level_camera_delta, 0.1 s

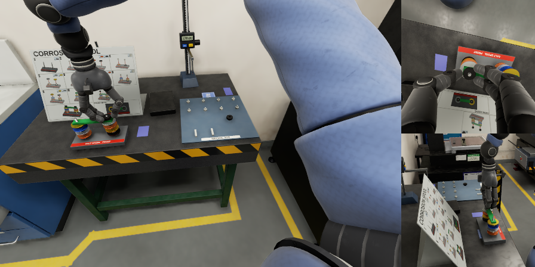R -346 408 529, 0 100 0, -97 0 -26, 24, tips 0 -24 176, 15 21 177, -15 24 178. Base. Camera 531, 0 69 72, 100 0 0

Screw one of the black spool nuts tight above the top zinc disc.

R502477501500498500506t500496500i500505500m500503500 B500500500
